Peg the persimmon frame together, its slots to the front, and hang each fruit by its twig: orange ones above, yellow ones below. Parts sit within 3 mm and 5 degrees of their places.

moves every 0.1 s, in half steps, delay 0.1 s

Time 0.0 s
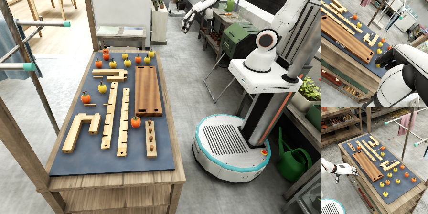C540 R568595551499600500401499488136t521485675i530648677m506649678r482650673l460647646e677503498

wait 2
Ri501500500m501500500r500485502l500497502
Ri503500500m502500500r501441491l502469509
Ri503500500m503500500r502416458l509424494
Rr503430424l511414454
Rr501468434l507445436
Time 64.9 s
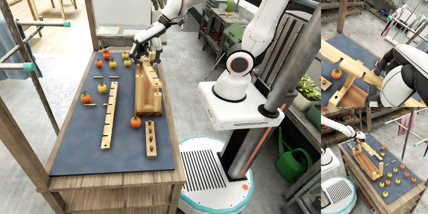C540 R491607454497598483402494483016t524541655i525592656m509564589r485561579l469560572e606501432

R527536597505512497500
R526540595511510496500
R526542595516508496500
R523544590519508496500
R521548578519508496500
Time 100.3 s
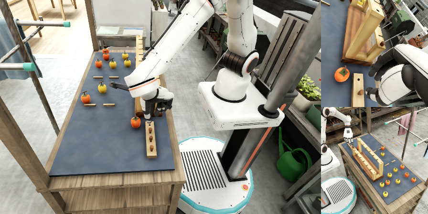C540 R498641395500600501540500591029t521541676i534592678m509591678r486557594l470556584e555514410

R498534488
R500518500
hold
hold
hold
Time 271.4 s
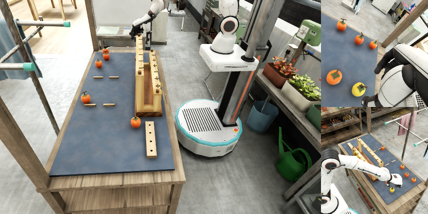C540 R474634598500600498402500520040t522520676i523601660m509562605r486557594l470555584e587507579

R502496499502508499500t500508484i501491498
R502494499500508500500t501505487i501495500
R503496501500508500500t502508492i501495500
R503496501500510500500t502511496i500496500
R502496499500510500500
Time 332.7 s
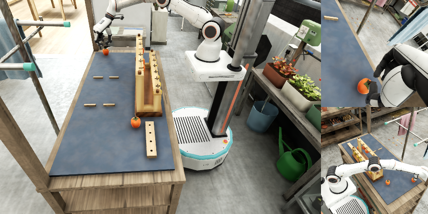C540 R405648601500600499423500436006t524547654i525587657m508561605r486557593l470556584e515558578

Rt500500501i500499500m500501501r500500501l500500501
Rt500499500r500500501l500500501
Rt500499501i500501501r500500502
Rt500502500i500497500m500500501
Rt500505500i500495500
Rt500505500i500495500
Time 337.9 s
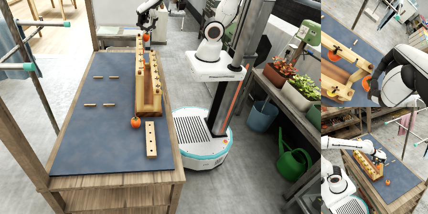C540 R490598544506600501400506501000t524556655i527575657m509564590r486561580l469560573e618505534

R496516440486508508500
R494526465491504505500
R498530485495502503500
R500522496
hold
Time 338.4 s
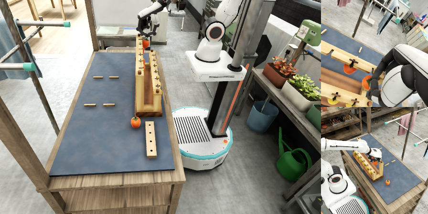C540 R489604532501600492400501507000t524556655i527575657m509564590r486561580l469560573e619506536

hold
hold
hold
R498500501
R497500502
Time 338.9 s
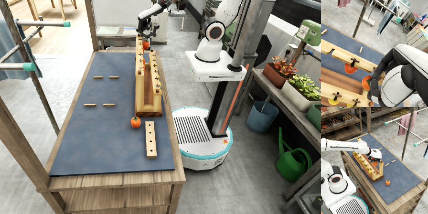C540 R489605532501600492400501507000t524556655i527575657m509564590r486561580l469560573e619505536

hold
R499500503
R501500502
hold
R498500501497498499500
R491504500490496499500
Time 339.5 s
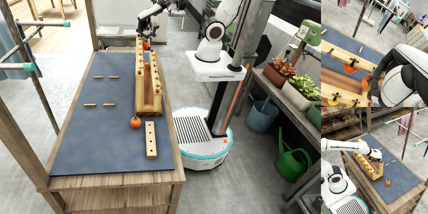C540 R489605532501600491400501506000t524556655i527575657m509564590r486561580l469560573e618505536

R482504501488496500500
R475500500
R474498499
R476500498498500501500
R477498499
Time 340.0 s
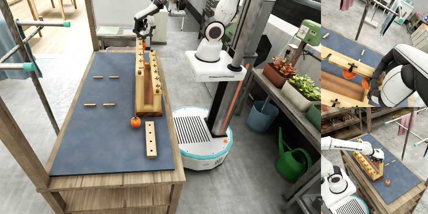C540 R482605532501599486400502504000t524556655i527575657m509564590r486561580l469560573e609503536

R479500500
R481500499
R487502498
R493502499
R498504501
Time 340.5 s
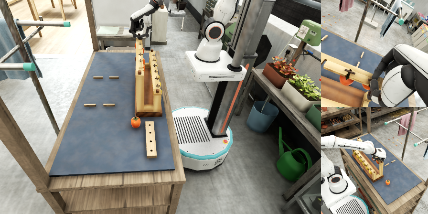C540 R478606531501599485400502504000t524556655i527575657m509564590r486561580l469560573e604502536

R501506502
hold
hold
Rt501504498i501495497m500500499
Rt500502499i500498499m500500499
Rt500499500i500501500m500500501
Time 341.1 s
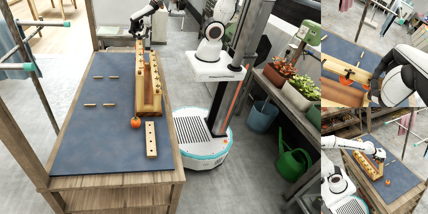C540 R478607531501599485400502504000t524556654i527575657m509564589r486561580l469560573e604502536

Rm500500501
Rt500498500i500502500
Rt500497500i500503500
Rt500494500i499507500m500500501r500499501l500499501
Rt500489500i498515499m500499507r500496504l501497504
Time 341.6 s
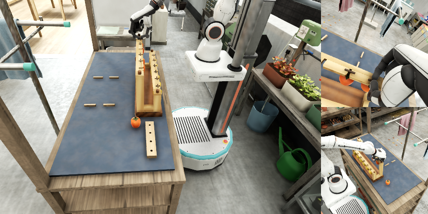C540 R478607531501599485400502504000t524552654i527578657m509564590r486561580l469560573e604502536

Rt500492500i498515499m500498510r500497509l502496506
Rt500496500i498512499m500498511r500498508l500499506
Ri499501500m499500508l500499504
Ri500497501r500500503l500500502
R500496500i500495501m500500503r500500503l501500502
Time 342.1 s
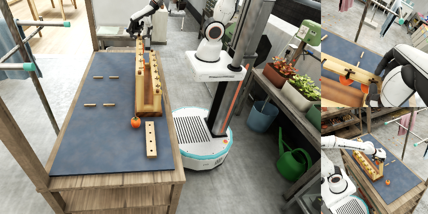C540 R478607531501599485400502504011t524544654i524592656m509562604r486557589l469556580e604502536

R499482503500498500500r500500503l501500502
R498468505500496500500r500500503l501500502
R499472514502492499500l500500502
R497486523502486499500r500500502l500500502
R493494532501480502500
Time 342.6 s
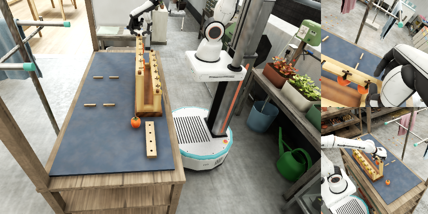C540 R478601534502599487400502498009t524545655i525589657m509561605r486557593l469556583e604502535

R492498539501476502500
R492500546501472502500
R492502551502468503500
R492506551502466503500
R491512549502464503500
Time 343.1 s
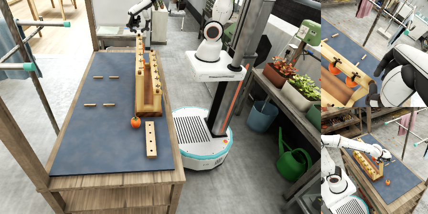C540 R475602546503599489405499470009t524545654i525589657m509561605r486557594l469556584e593500536

R492520543502464503500
R495530540504464502500
R496538534504464502500
R496544530504464502500
R495548528504464502500
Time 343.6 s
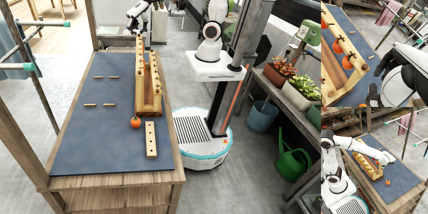C540 R473610557503600493421498439009t524545654i525589657m509561605r486557594l469556584e576501544

R497550527504464502500
R497548527502466503500
R496548525502466503500
R496548525504464502500
R497548527503464501500
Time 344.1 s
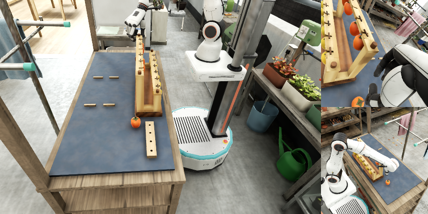C540 R471624565501600496446498416009t524545654i525589657m509561605r486557594l469556584e559506554

R497546527501466502500
R499546526502466503500
R498544522504470502500
R498542517503476501500
R499540510501484502500
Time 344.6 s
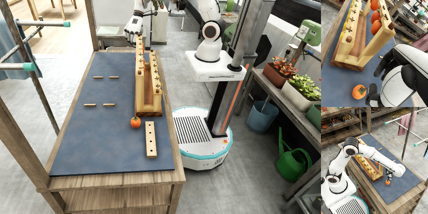C540 R470637571500600498474499403009t524545654i525589657m509561605r486557594l469556584e546515563

R502536503501494502500
R503522501
hold
hold
hold
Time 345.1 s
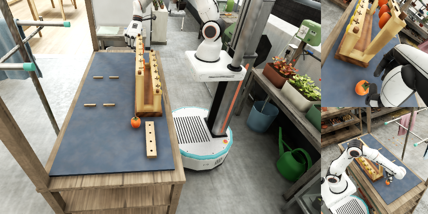C540 R470642572500600499476499403009t524545654i525589657m509561605r486557594l469556584e543517564

hold
hold
R503496498
hold
R502498499
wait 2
R502514499502500499500i500499499
R500528500502502499500t501502499i501497498m500501499r500500498l501500499
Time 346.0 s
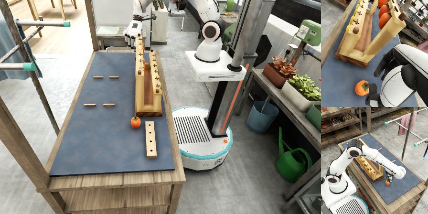C540 R470642572500600499476499403009t524545654i525589657m509561605r486557594l469556584e543517564

R502532499t500502500i500498500m500501500r499500500l501500501
R502526499t500501500i500499500l501500500
R502514499t500503499i500497499m500500498r500500498l500500498
Rt500501500i500499500m500500501r501500500l500499500
Ri500499500m500500501l500500501
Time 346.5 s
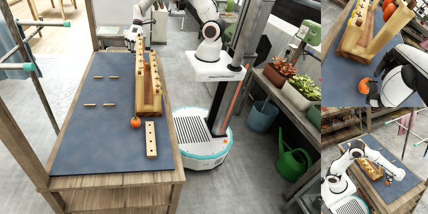C540 R470649572500600499476500403005t525547654i525586656m509562604r486557593l470556583e540519566

Rt500499501i500501501r500500501
Rt500501501i500498501
Rt500504500i501496500
Rt500505500i501495500
Rt500504500i501495500
Rt500503500i500495500
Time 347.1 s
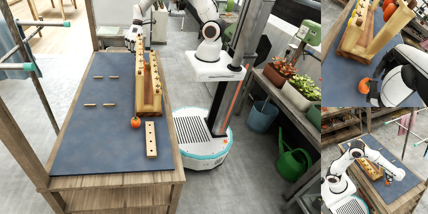C540 R470649572500600500475500403000t525551654i526582657m509562605r486557594l470556585e541519566

Rt500503500i500495500
Rt500503500i500495500
Rt500504500i501495500
Rt500504500
Rt500500499i500498499
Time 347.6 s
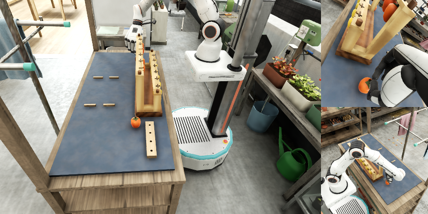C540 R470649572500600500475500403000t525555655i527576658m509562605r486557594l470556585e541519566

Rt500502498i500496497m500500498r500500498l501500498
Rm500499495r500500496l501500496
R502498499t501504498i501496497r500500496
R502490499t501505498i501495497m500500495r500500496l501500496
R502482499m500500495r500500496l501501496
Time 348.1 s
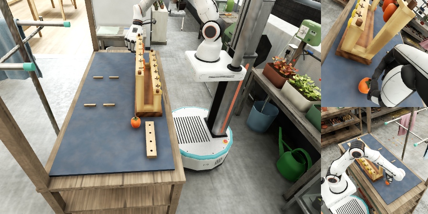C540 R470649572500600500476500403000t525555654i526575657m509561600r486557590l470556581e541519565

R503474501t501506497i501494497r500500496
R503472501m500500496r500501496l500501497
R502470499m500500496r499501496l500501497
R500474500
R502484499m500501496r499501497l500501497
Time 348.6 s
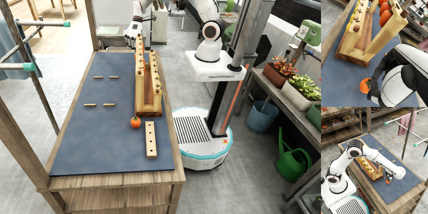C540 R470642572500600500475500403000t525555654i526575657m510562594r486557583l470558575e544516564

R502494499
hold
Rm499502498r500502498l500501499
R502496499502502499500
R499478494503506498500
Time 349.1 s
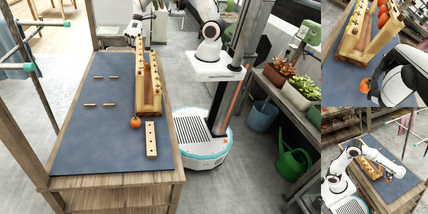C540 R470641572500600500475500403000t525555654i526575657m509564589r486559580l469559573e544516563

R498456488505512497500r500502499
R498432480509520495500
R498416476510528494500
R496402472512530493500
R499400470514532492500
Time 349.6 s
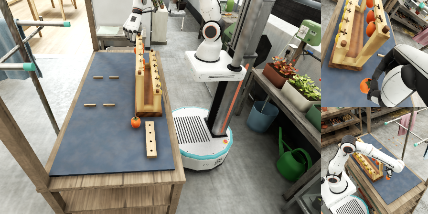C540 R469625568505600507458508409000t525555654i526575657m509564589r486561579l469559572e556507553

R500400468514532492500
R501400465512532493500
R504404466513532495500
R511408462513532495500
R518414455512532498500
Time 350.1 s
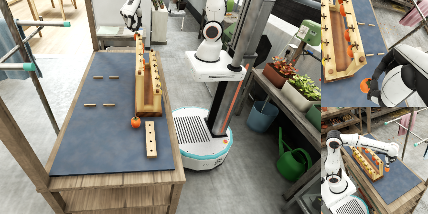C540 R470598559515598516434522428000t525555654i526575657m509564589r486561579l469559572e574501542

R526424448512532500500
R535434436511532503500
R538446425508530507500
R528458415502530512500
R517466408498530517500
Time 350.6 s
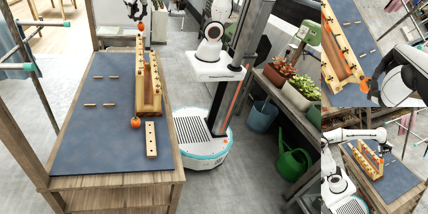C540 R479581542517596521415525453000t525555654i526575657m509564589r486561579l469559572e597500537

R510480405495528516500
R512494408490528515500
R523510415485530511500
R536524422485530506500
R545538429484528504500
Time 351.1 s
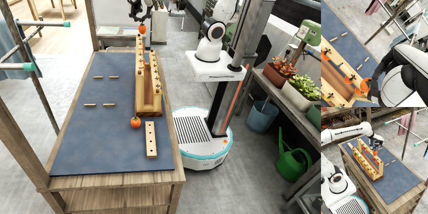C540 R483579517509599510403511478000t525555654i526575657m509564589r486561579l469559572e610503543

R547548432483528503500
R535556441481528504500
R520560450483524507500
R509566463489518509500
R501566474493512508500
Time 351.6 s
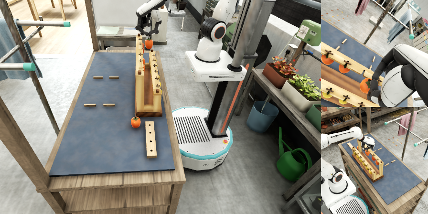C540 R492594500504600495400504502000t525555654i526575657m509564589r486561579l469559572e613504550

R498554488494506506500
R498538497
R498518501
hold
hold
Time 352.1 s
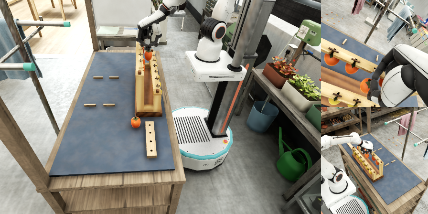C540 R491605497501600492400501505000t525555654i526575657m509564589r486561579l469559572e610503549

R501498502
hold
hold
hold
R498500504500502500500
hold
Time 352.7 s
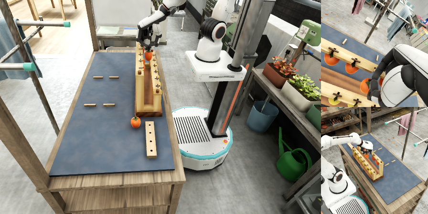C540 R491605497501600492400501506000t525555654i526575657m509564589r486561579l469559572e610503549

hold
hold
R492498502497498499500
R483498503493498499500
R476498502
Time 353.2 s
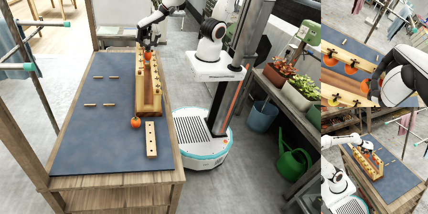C540 R489605497501599490400502505000t525555654i526575657m509564589r486561579l469559572e609503547

R475498500
R475498500
R475500500
R477500499
R478498498
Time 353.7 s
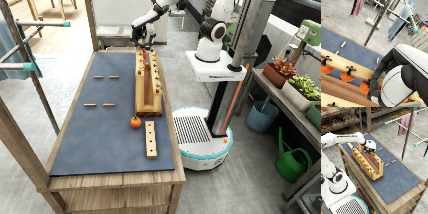C540 R482605497502599489400502505000t525555654i526575657m509564589r486561579l469559572e603501544

R485500502
R491502500
R497504502
R501506502
R501504502
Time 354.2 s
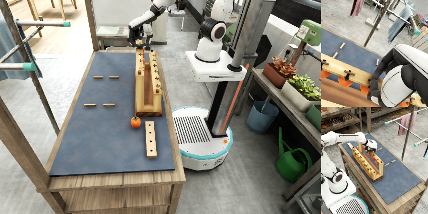C540 R480606497501599489400502505000t525555654i526575657m509564589r486561579l469559572e600501543

hold
hold
hold
Rt501503499i501497499
Rt500500499i500499500
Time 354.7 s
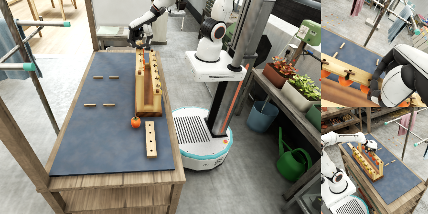C540 R480606497501599489400502505000t525555655i527575657m509564589r486561579l469559572e600501543

Rt500499500i500501500
Rt500498500i500502500
Rt500497500i500503500
Rt500493500i499509500m500497505r500498505l501498503
Rt500490500i498512499m500497510l500498504
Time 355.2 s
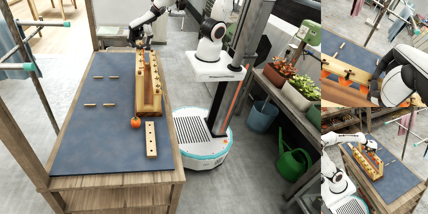C540 R480606497501599489400502505000t525551654i526579657m509564590r486560580l469559573e600501543

Rt500494500m500498512r500497510l501497508
Rt500497500m500500509l500499505
Ri500501500m500500503r500500505
Rm500500503r500500503l501500502
Rm500500503r500500503l501500502
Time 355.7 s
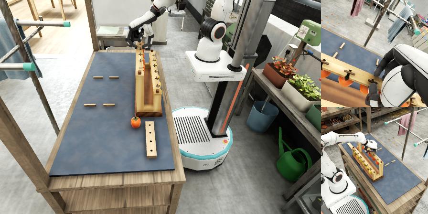C540 R480606497501599489400502505009t524545654i525589656m509561602r486558591l469556581e600501543

R502490503l501500502
R501472506m500501502r500499502l500500502
R499466519
R497472539503500501500l500499502
R496480562507502501500
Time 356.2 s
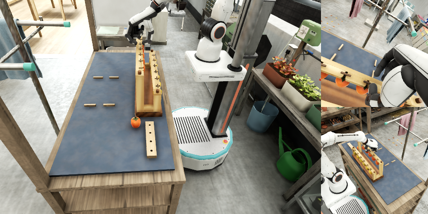C540 R480600501501599490400501505009t525545654i525589656m509562605r486557594l469556584e604502543

R495482581507502501500
R494484591507500501500
R495486593510500501500
R495490585510500501500
R497498571509502500500
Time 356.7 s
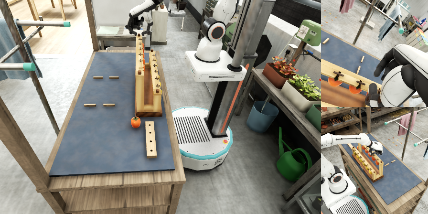C540 R478596524499600496400500506009t525545654i525589656m509562605r486557594l469555585e610503540

R497510548507502501500
R499522526
R500522512
R500512504
hold
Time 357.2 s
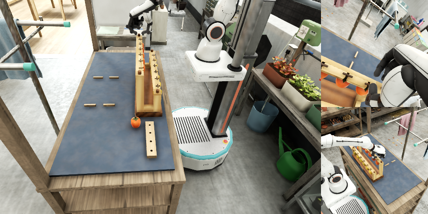C540 R477600531499600499400499507009t525545654i525589656m509562605r486557594l469555585e608502538

hold
R500510500t500502500i500497500
R503522501502500499500i500498499
R503526501i500498500
R501522502
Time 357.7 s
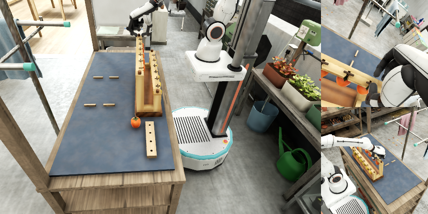C540 R478604531500600500400500507007t525546654i525587656m509562605r486557594l469555585e607502538

R501514502t500503499i500497499m500500497r500501497l501501498
Rt500499500i500499500m500500501r500501500l501500500
Rt500502499i500497499m500500499r500500499l501500499
Rt500499501i500501501m500500502r500500502l500500501
Rt500502501i500498501l500500501
Rt500504501i501496501
Rt500505500
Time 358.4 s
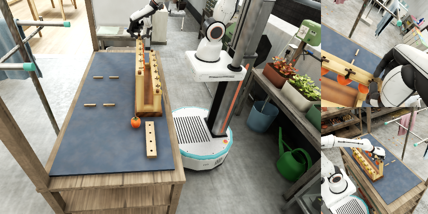C540 R478606531500600500400500507004t525548655i525586657m509561605r486557594l470556585e606502538

Rt500504500i501494500
Rt500503500i500494500
Rt500503500i500494500
Rt499503500i500494500
Rt500504500
